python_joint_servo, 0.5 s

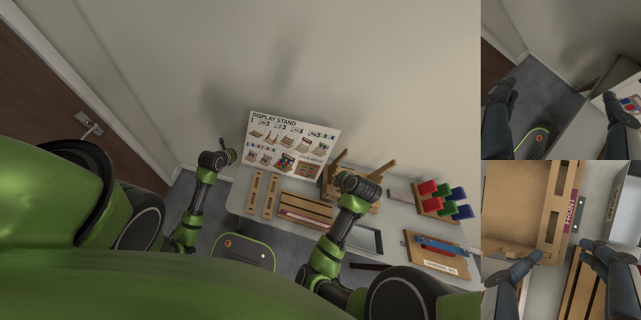R joints 14 -5 124 9 -78 144, 477 -340 98, 7 -27 -96, -96 -29 2, 56, tips 0 -37 145, 12 36 147, -12 36 147. L joints -1 -14 129 16 -66 113, 500 229 112, 47 33 -82, 57 -82 0, 126, tips 0 75 145, 12 -74 147, -12 -74 147. Torso joints 618. Base. Camera 97 20 808, 49 15 -86, 30 -95 0
right.servo_j([0.250, -0.088, 2.161, 0.151, -1.359, 2.516])
right.gripper.move(0.056)
right.move_thumb(0.000, -0.037, 0.145)
right.move_index(0.012, 0.036, 0.147)
right.move_middle(-0.012, 0.036, 0.147)
left.servo_j([-0.025, -0.240, 2.244, 0.288, -1.157, 1.979])
left.gripper.move(0.126)
left.move_thumb(0.000, 0.075, 0.145)
left.move_index(0.012, -0.074, 0.147)
left.move_middle(-0.012, -0.074, 0.147)
torso.move(0.618)
base.move(0.000, 0.000, 0.000)

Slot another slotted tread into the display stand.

right.servo_j([0.079, -0.214, 2.314, 0.319, -1.432, 2.306])
right.move_thumb(0.000, -0.037, 0.146)
right.move_middle(-0.012, 0.037, 0.147)
left.servo_j([-0.025, -0.239, 2.242, 0.288, -1.157, 1.979])
base.move(0.000, 0.000, 0.001)
